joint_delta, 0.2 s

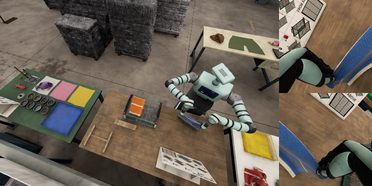R joints 92 55 -63 108 123 -114 110, 472 -108 992, -42 0 -91, 91 0 -42, 1, tips 12 29 105, 18 42 105, 3 43 105. L joints 96 57 -69 109 121 -109 108, 470 109 991, -41 0 -91, -91 0 41, 0, tips 13 -28 105, 18 -40 105, 4 -42 105. Torso joints 205. Base. Camera 1133 -212 2125, -43 -31 -85, -61 79 2

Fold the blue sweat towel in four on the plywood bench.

R482480502457469509464499t503525490i499486493m501493496 L482479501453476509465499t502476490i498514493m500508496
